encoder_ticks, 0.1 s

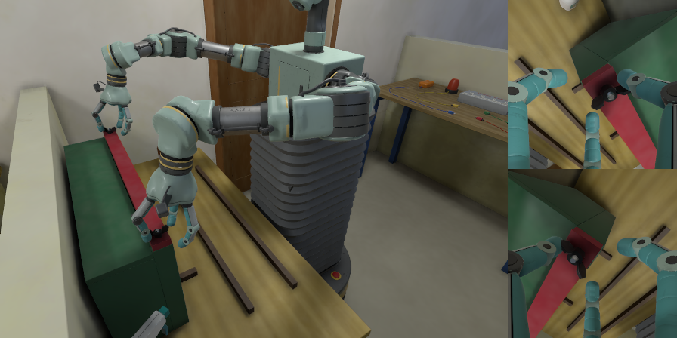R joints 104 41 -101 79 120 -93 -115, 636 -288 320, 26 1 -97, -97 -1 -26, 64, tips 0 -42 147, 34 19 147, -33 19 146. L joints 108 38 -110 76 122 -87 -119, 645 291 318, 26 0 -97, 97 -1 26, 62, tips 0 39 146, 34 -19 147, -34 -20 147. Torso joints 334. Base. Camera 730 763 764, -44 -71 -55, -85 53 0
3232,2516,899,2943,3410,988,736,64,0,-42,147,34,19,147,-33,19,146,3282,2486,796,2911,3441,1060,689,62,0,39,146,34,-19,147,-34,-20,147,334,0,0,2048

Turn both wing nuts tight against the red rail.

3234,2523,896,2944,3407,986,744,62,0,-39,146,34,20,146,-34,19,146,3284,2485,795,2913,3441,1059,691,62,0,39,146,34,-19,147,-34,-20,147,334,0,0,2048
